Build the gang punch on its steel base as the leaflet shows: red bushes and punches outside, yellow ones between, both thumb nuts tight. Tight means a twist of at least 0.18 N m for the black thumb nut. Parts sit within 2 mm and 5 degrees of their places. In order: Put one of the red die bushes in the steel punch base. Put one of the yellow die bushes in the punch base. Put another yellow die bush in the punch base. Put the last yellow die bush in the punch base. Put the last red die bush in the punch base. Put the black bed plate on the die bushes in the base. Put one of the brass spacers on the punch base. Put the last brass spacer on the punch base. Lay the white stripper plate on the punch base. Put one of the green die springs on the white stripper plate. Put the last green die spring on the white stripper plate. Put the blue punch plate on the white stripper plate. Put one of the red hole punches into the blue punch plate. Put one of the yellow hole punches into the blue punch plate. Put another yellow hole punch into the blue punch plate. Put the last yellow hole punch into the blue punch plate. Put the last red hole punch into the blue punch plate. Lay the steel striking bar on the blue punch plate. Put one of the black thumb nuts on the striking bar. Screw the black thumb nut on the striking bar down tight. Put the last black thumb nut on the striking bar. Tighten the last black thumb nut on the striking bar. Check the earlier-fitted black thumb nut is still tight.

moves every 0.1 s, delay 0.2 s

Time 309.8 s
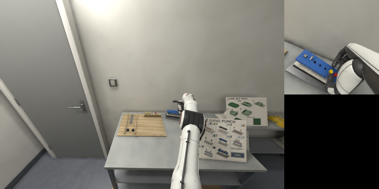C528 R603667465500600500524500597014t525543655i524594656m509562602r486555588l469555580e559581338

Ri500499501m499500501r500501502l501501502
Ri500498501r500501502
Ri500498501m500500501l500501502
R499495498i500497500r500501502
R498489498
R490482500500499500500
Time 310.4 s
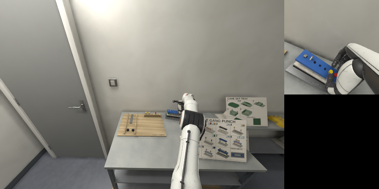C528 R603667465500600500524500597013t525543655i524593657m509562605r486556592l470555584e559581338

R478479501500498500500
R464482502500497500500
R454489502500496500500
R450494503500496499500
R449496502499496500500
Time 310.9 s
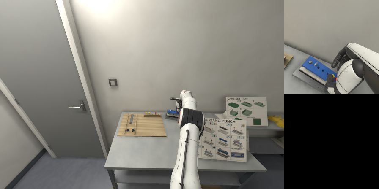C528 R594659465500600501522500598012t525543655i524591657m509562605r486557593l470556585e555576336

R448497502499496500500
R449498503500496500500
R450499503500495500500
R451499503500495500500
R449500503500496501500
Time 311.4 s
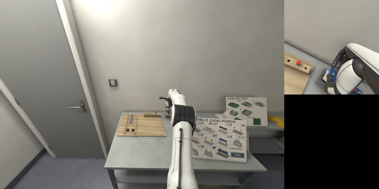C528 R566658467501600500514500599012t525543655i524591657m509562605r486557593l470556585e544570335

R450501502500496501500
R449502502500496500500
R450504503500496500500
R454509503500496500500
R459515502500497501500
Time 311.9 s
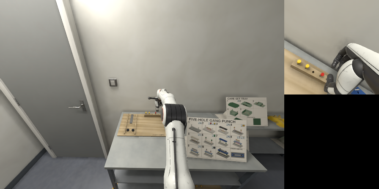C528 R539658470501600500506500600012t525543655i524591657m509562605r486557593l470556585e534569335

R475520500500498501500
R492520499
R500513499
hold
R501498499
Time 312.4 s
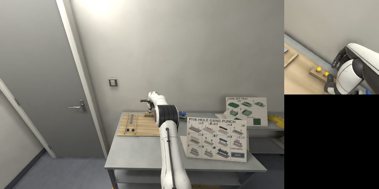C528 R522667471501600499501501600012t525543655i524591657m509562605r486557593l470556585e528573338

hold
hold
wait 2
R501499500
hold
R501499499
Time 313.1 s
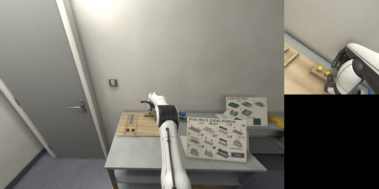C528 R522668471501600500501500600012t525543655i524591657m509562605r486557593l470556585e528573338

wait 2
R500504499
R500509499
R500511498
R500509499
R500508499
